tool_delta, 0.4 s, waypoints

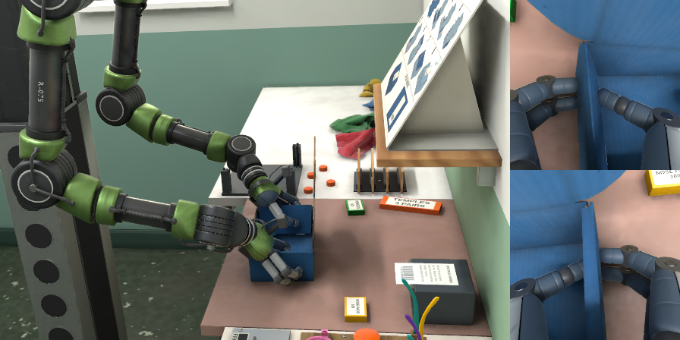R 43 757 1221, 70 72 -4, -9 3 -100, 6, tips 0 -11 129, 12 12 130, -12 12 130. L 60 744 1414, 68 68 -28, -24 -15 -96, 17, tips 0 9 129, 12 -24 129, -12 -24 129. Base. Camera 776, -3 39 92, 100 7 0

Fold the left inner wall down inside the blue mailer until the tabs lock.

R497499503501504500494t500502499i500497498m500497498 L487497514500500500485t500492495i500503500m500506499 B500500500
